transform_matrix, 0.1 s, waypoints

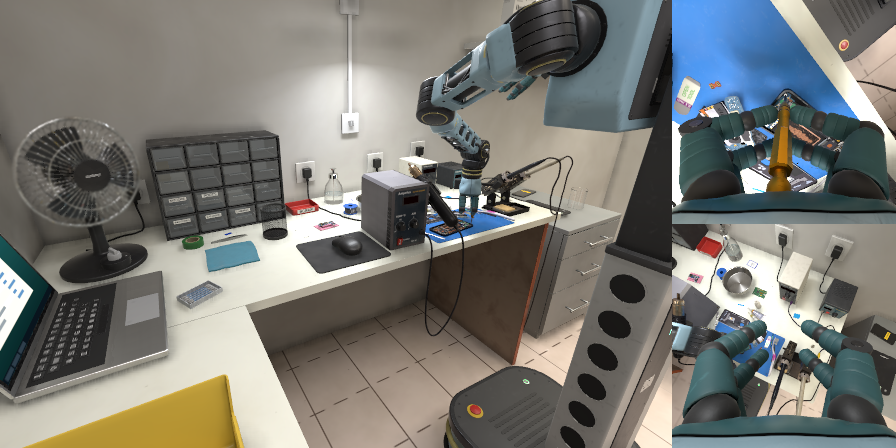R 470 -222 1169, 58 27 -77, 42 -91 0, 35, tips 19 -26 131, 19 26 131, -19 26 131, -19 -26 131. L 405 -28 787, -1 0 -100, -70 71 0, 8, tips 19 12 109, 19 -13 109, -19 -7 110, -19 7 109. Base. Camera -353 844 1214, 82 -41 -39, -46 -89 -2
right matrix: 0.697 0.421 0.580 0.470 0.322 -0.907 0.272 -0.222 0.640 -0.003 -0.768 1.169; gripper: 0.035; thumb: 0.019 -0.026 0.131; index: 0.019 0.026 0.131; middle: -0.019 0.026 0.131; ring: -0.019 -0.026 0.131
left matrix: -0.710 -0.705 -0.005 0.405 -0.705 0.710 -0.002 -0.028 0.005 0.002 -1.000 0.787; gripper: 0.008; thumb: 0.019 0.012 0.109; index: 0.019 -0.013 0.109; middle: -0.019 -0.007 0.110; ring: -0.019 0.007 0.109
base: 0.000 0.000 0.000

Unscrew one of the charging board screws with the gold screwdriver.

right matrix: 0.697 0.421 0.580 0.470 0.321 -0.907 0.272 -0.222 0.641 -0.003 -0.767 1.169; gripper: 0.034; thumb: 0.019 -0.025 0.131; ring: -0.019 -0.027 0.131
left matrix: -0.294 -0.956 -0.004 0.398 -0.956 0.294 0.001 -0.022 0.000 0.004 -1.000 0.785; gripper: 0.000; thumb: 0.019 0.007 0.106; index: 0.019 -0.005 0.105; middle: -0.019 -0.003 0.105; ring: -0.019 0.003 0.105
